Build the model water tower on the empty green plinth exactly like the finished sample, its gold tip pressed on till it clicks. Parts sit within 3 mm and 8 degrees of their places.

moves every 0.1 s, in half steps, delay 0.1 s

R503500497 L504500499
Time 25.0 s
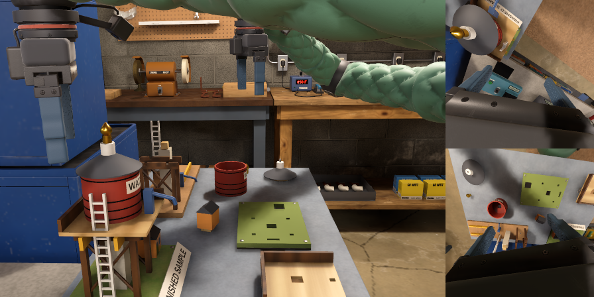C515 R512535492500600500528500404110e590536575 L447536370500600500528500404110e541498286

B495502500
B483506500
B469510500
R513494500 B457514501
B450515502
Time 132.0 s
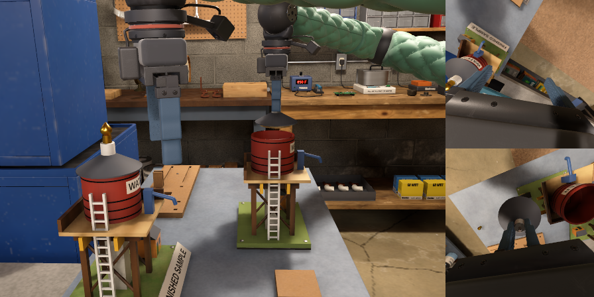C515 R528545489500600500485500401021e621511571 L479537369500600500528500404110e573498284

R500480474e495414478
R500478474500498500500e494416477
R498480466500496500500
R493482444500494500500
R489484424498494501500
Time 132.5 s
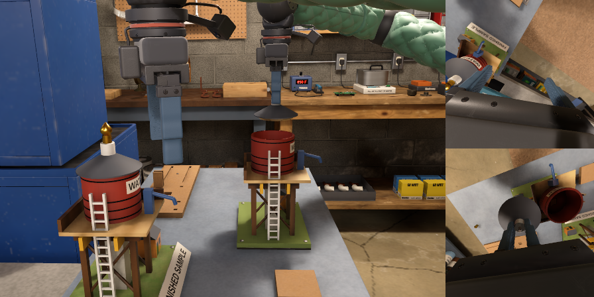C515 R526539481500600500488500401021e618490565 L479537369500600500528500404110e573498284

R488496406498494501500
R487512399500492500500
R488520416500492500500
R493520441
R498512473498498501500
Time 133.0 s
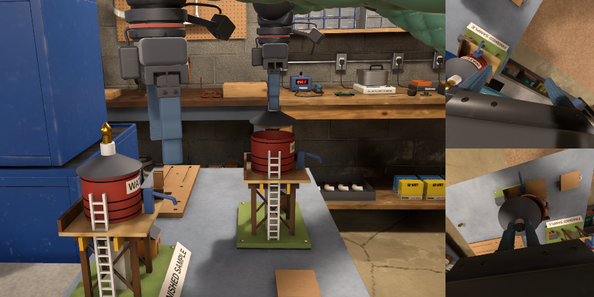C515 R522541458501600501495501400021e607470550 L479537369500600500528500404110e573498285

R502504490
hold
hold
hold
hold
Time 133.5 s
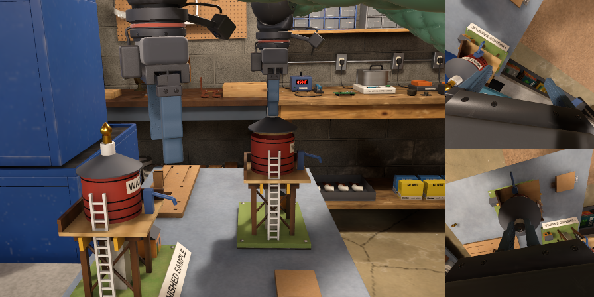C515 R522542456500600500495500400021e606469549 L479537369500600500528500404110e573498284

R502506499
R503512500
R504516499
R504516499
hold
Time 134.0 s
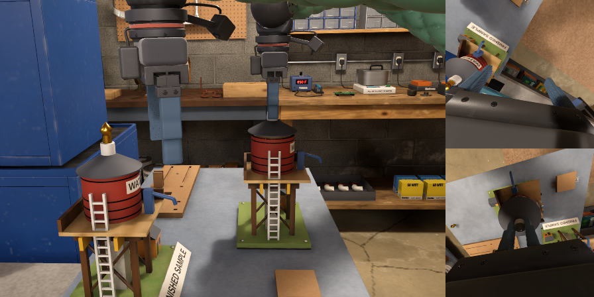C515 R522545456500600500495500400021e605470549 L479537369500600500528500404110e573498285

hold
R503500497
hold
R503500500500500500517
R503500500
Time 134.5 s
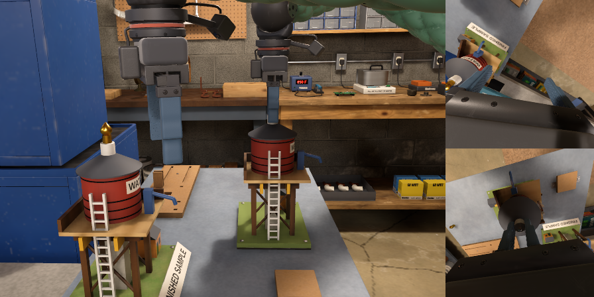C515 R522545456500600500495500400021e605470549 L479537369500600500528500404110e573498285

hold
hold
hold
hold
R504478502
R502454509
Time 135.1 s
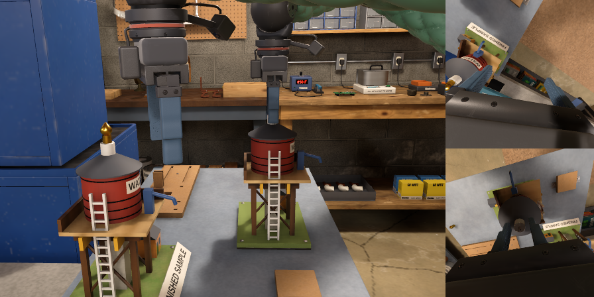C515 R522544456500600500495500400038e605470549 L479537369500600500528500404110e573498285

R502436527
R499438550500500500504
R496476571
R493520586
R494550590e512586547
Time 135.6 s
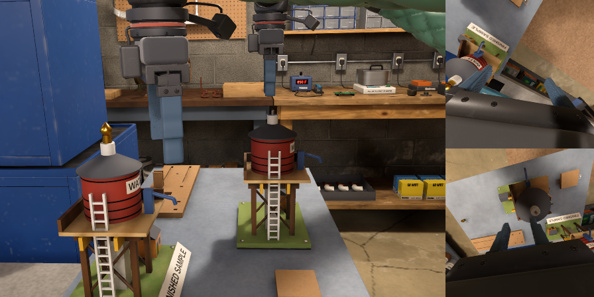C515 R520535471500600499495499400042e613479558 L479537369500600500528500404110e573498285

R496558586
R496562583
R498558582
R500548570
R502538556e506566516
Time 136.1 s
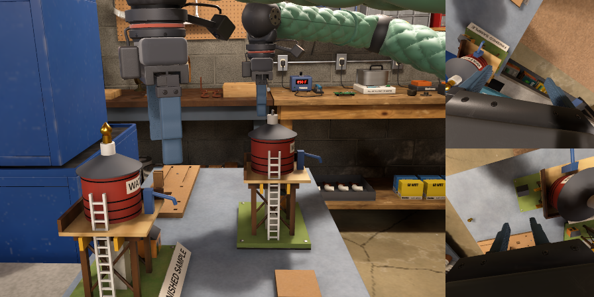C515 R519550493500600499496499400042e618508570 L479537369500600500528500404110e573498284

R502534547e515516509
R501538551e528462503
R499544568e537442501
R498554579e530464501
R494562588
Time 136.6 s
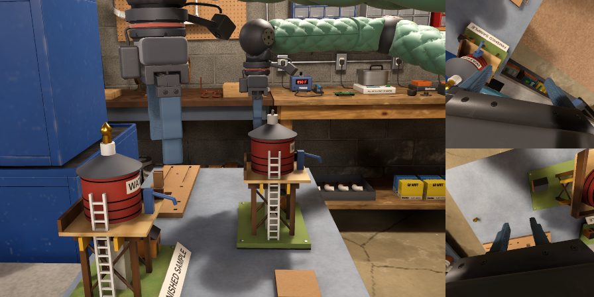C515 R517562509500600500495500400042e628501571 L479537368500600500528500404110e573498284

R495562585
R495562585
R496558583
R496558583
R496558583
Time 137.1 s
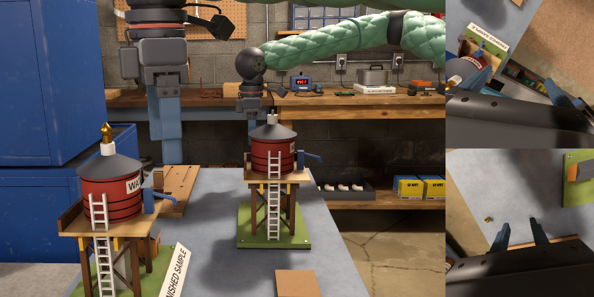C515 R515579533501600499495499400042e634497571 L479537369500600500528500404110e573498284

R495558582
R495558582
R495558582
R496552573
R498538554
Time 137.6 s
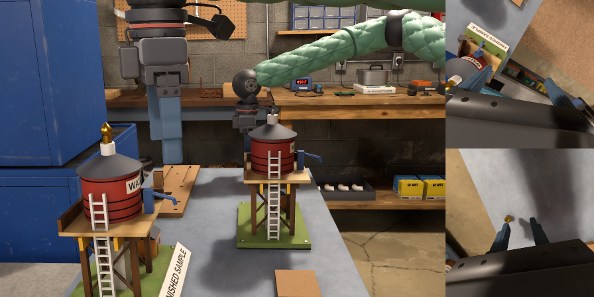C515 R513594555501600499495499400042e633499572 L479537369500600500528500404110e573498284

R499524534
R501510514
hold
hold
R503498500
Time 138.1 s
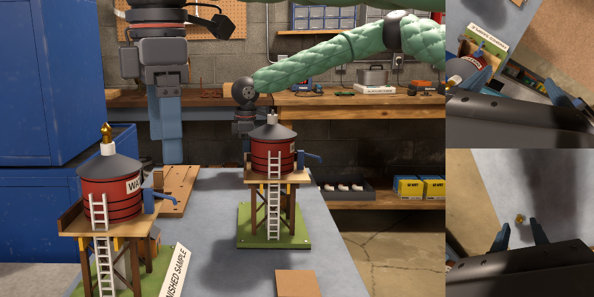C515 R513597559500600500495500400042e633500572 L479537369500600500528500404110e573498284

R503500500
R502516499
R503536497
R502542499
R503536500
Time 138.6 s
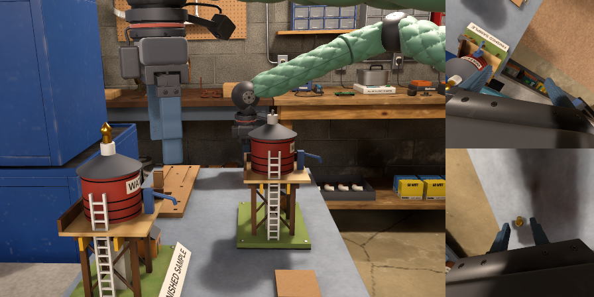C515 R513603560500600500495500400042e631503573 L479537369500600500528500404110e573498284

R504522499
hold
hold
R502498499500500500460
R502500499500500500460
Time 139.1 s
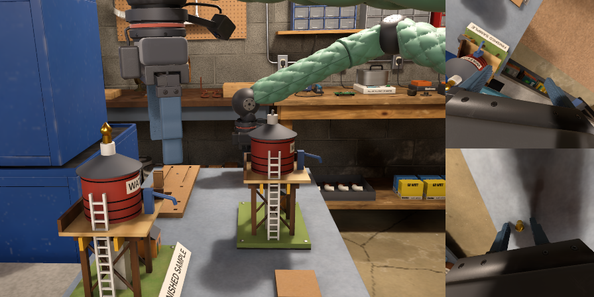C515 R513606560500600500495500400042e631504573 L479537369500600500528500404110e573498284

R502500499500500500460
R502500499501500502472
hold
hold
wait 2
R504480489
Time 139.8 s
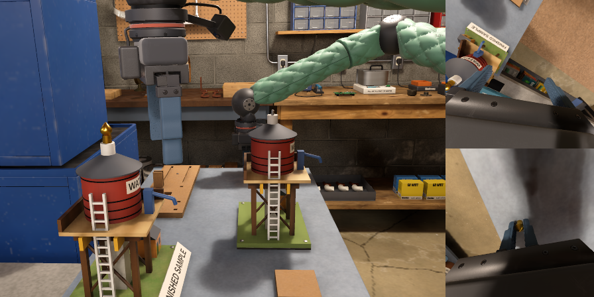C515 R513606559500600500495500400017e631504573 L479537369500600500528500404110e573498284

R505460475
R508442447
R510438424
R509434413
R510434409
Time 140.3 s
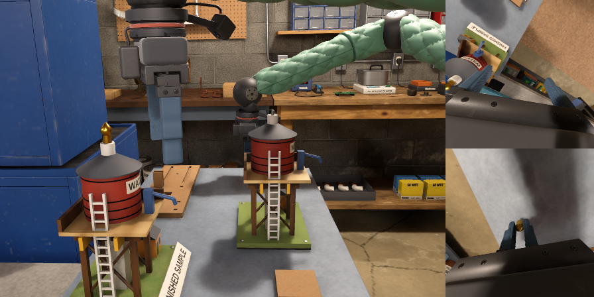C515 R514594547500600501495501400017e633499572 L479537369500600500528500404110e573498284

R510434409497500500500
R510434409
R510436411
R510436411500500500500e469530500
R510434411
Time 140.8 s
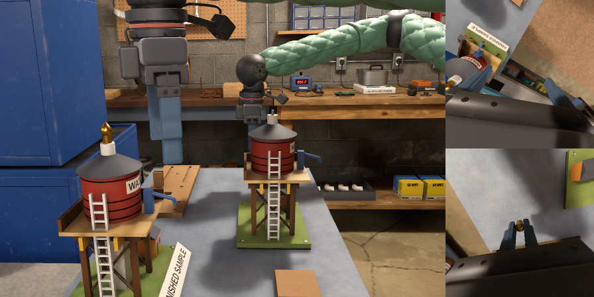C515 R516576523500600500495500400017e631500572 L479537369500600500528500404110e573498284

R512436410
R510438411
R511442419e436594498
R512454439e451566497
R511466457e461524491
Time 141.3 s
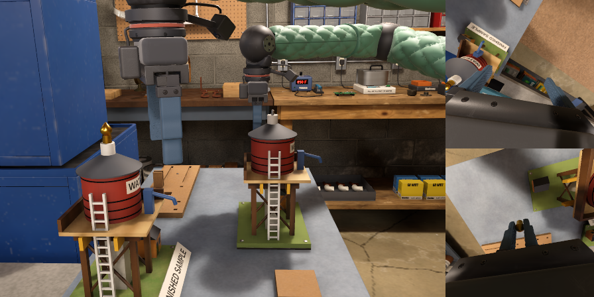C515 R518560500500600500495500400017e622512572 L479537369500600500528500404110e573498284

R508474465e474480488
R506478466e479442481
R508476465e485424479
R508464452
R509452433
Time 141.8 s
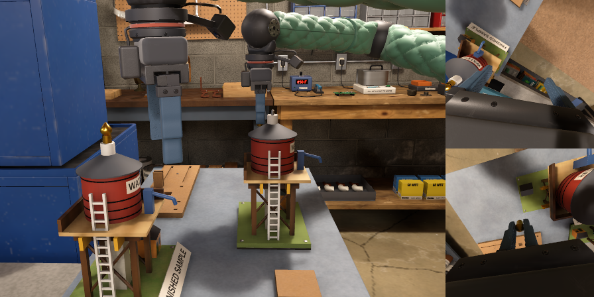C515 R519552490500600500495500400017e618501568 L479537369500600500528500404110e573498284

R511440416
R512434407
R512440407
R512450405
R511474416
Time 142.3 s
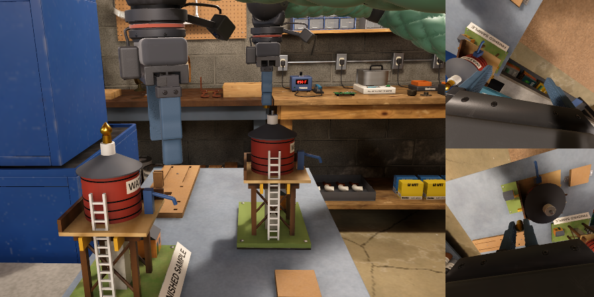C515 R521537467500600500495500400017e611473554 L479537369500600500528500404110e573498284

R507500440
R505512465
R504510486
hold
hold
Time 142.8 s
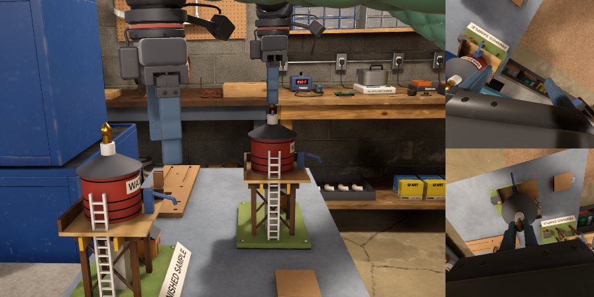C515 R522536456500600500495500400017e607467549 L479537369500600500528500404110e573498285

hold
R503498497
hold
R503498497
hold
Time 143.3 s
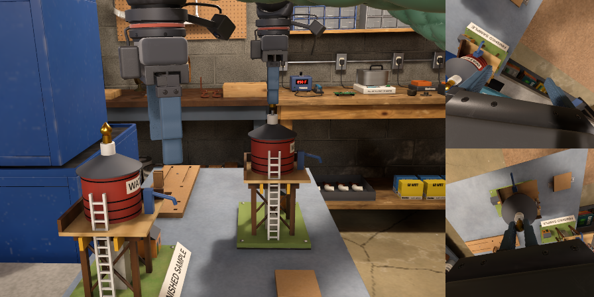C515 R522536455500600500495500400017e607467548 L479537369500600500528500404110e573498285

hold
hold
R503506500
R503512500
R504514499
R503512497
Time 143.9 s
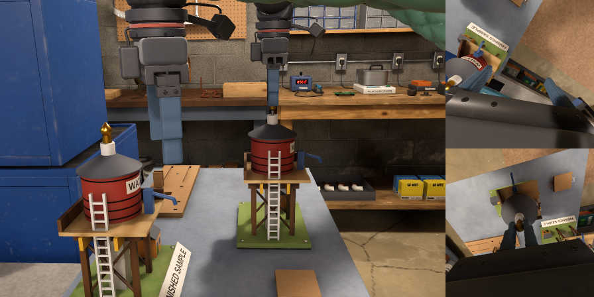C515 R522538455500600500495500400017e607468549 L479537369500600500528500404110e573498285

hold
hold
hold
R503506500
R503512500
R503514500
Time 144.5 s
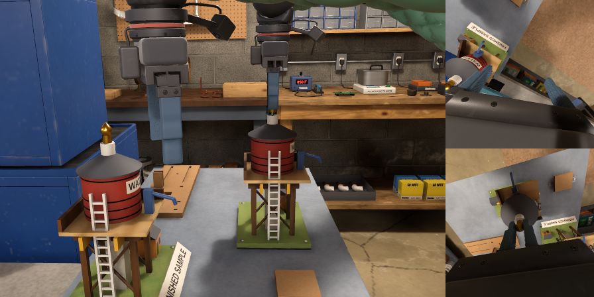C515 R522540455500600500495500400017e606468549 L479537369500600500528500404110e573498285

R503512497
R503518497
R503524500
R503528500
R503532500
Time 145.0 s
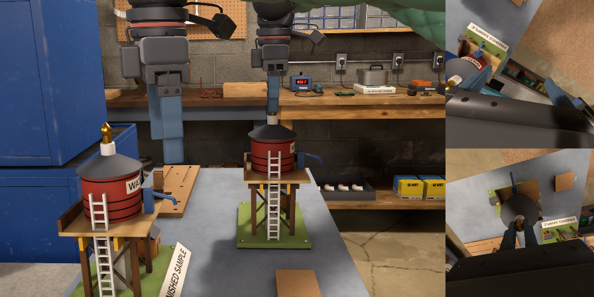C515 R522540455499600500495500400017e606468549 L479537369500600500528500404110e573498285

hold
hold
hold
R504514499
R504506499
R504498499
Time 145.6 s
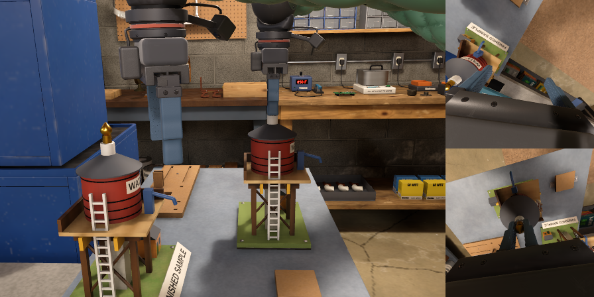C515 R522542456500600500495500400017e606469549 L479537369500600500528500404110e573498285

R504492499
hold
R505494496
hold
hold
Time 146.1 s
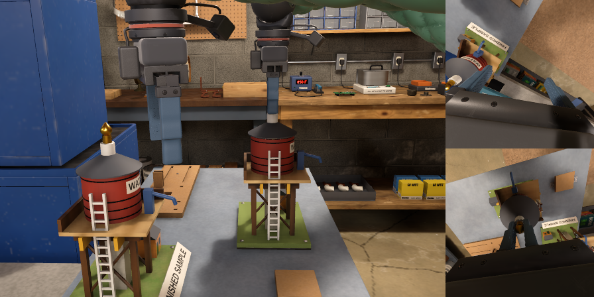C515 R522541455500600500495500400017e606468549 L479537369500600500528500404110e573498284

hold
hold
R503500500
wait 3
R503504500
R503508500
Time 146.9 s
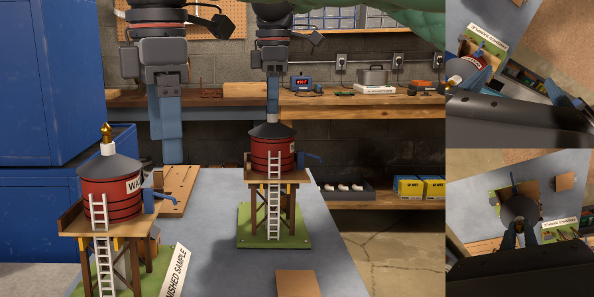C515 R522541456500600500495500400017e606468549 L479537369500600500528500404110e573498285

hold
hold
hold
R503500497500500500517
hold
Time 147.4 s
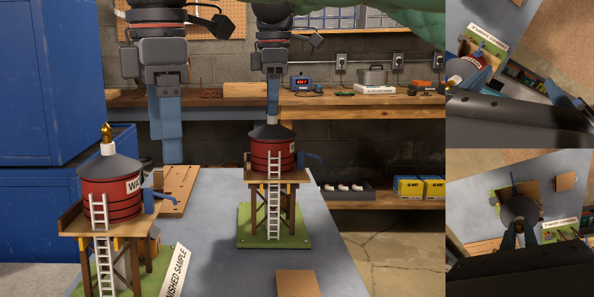C515 R522542456500600500495500400019e606469549 L479537369500600500528500404110e573498285

hold
hold
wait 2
R504484499500500500536
R504464499
R503442500
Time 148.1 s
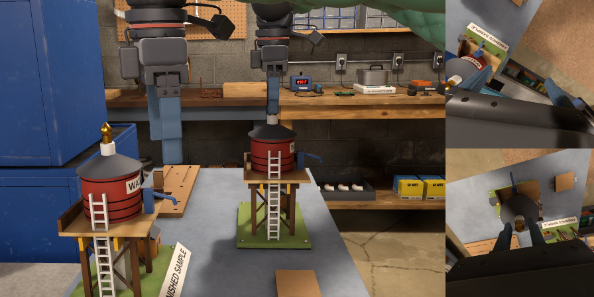C515 R522538456500600499495499400043e607467549 L479537369500600500528500404110e573498285

R503428500
R503422497
R503426497
R503444497
R503462500
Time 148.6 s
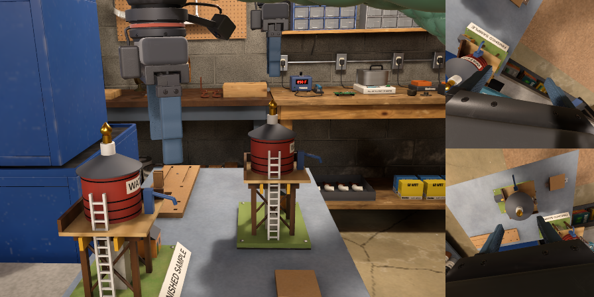C515 R522519455500600499495499400070e611461546 L479537369500600500528500404110e573498285

R503480500e488496492
hold
hold
hold
hold
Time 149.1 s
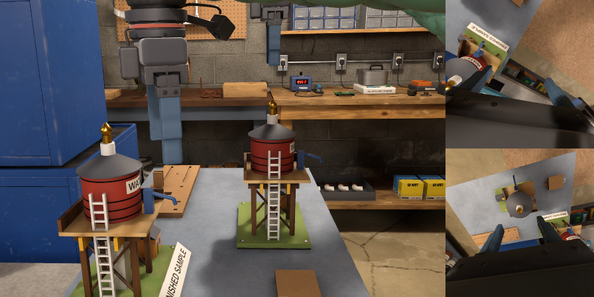C515 R522517456500600499495500400070e611461546 L479537369500600500528500404110e573498285

hold
hold
R504500499
hold
hold
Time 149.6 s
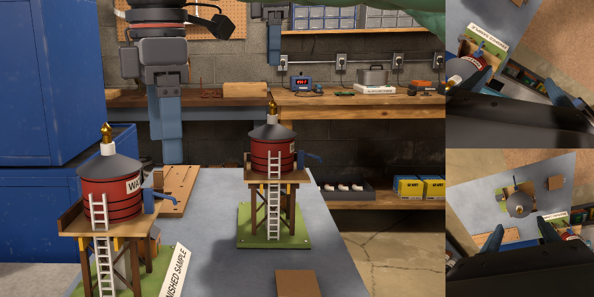C515 R522517456500600500495500400070e611461547 L479537369500600500528500404110e573498285

R503500497
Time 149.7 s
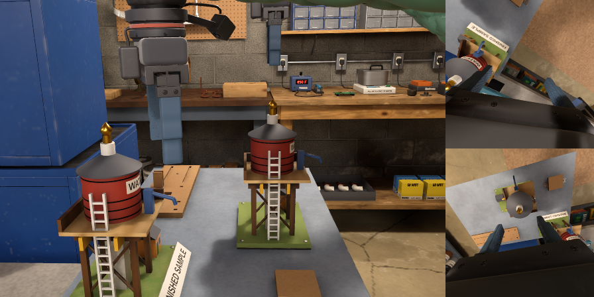C515 R522517456500600499495500400070e611461547 L479537369500600500528500404110e573498285

done
